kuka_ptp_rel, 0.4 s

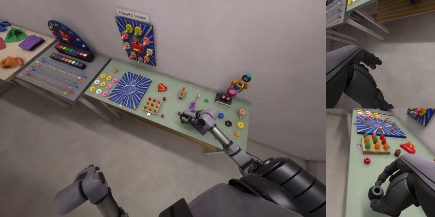R joints -19 25 113 44 -57 2, 365 -286 93, -10 35 -93, 99 16 -4, 14, tips 14 25 124, 22 65 125, 5 44 64, -12 41 57, -27 39 53. L joints -15 3 140 -10 -108 -12, 276 329 225, -34 27 -90, -93 1 36, 96, tips 15 12 123, 26 -105 124, 5 -106 125, -16 -106 122, -40 -102 103. Torso joints 577. Base. Head -28 66. Camera 213 -28 887, 36 -19 -91, -47 -88 0

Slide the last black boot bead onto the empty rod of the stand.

R: PTP_REL {A1 -0.64, A2 16.52, A3 1.66, A4 21.28, A5 -1.10, A6 -11.32}
R: GRIP(0.0)
R: SET_middle({middle_x 0.0, middle_y 0.5, middle_z -1.0})
R: SET_ring({ring_x -0.1, ring_y 0.9, ring_z -1.1})
R: SET_little({little_x -0.1, little_y 0.5, little_z -1.0})
L: PTP_REL {A1 -0.04, A2 0.08, A3 0.02, A4 0.06, A5 0.00, A6 0.06}
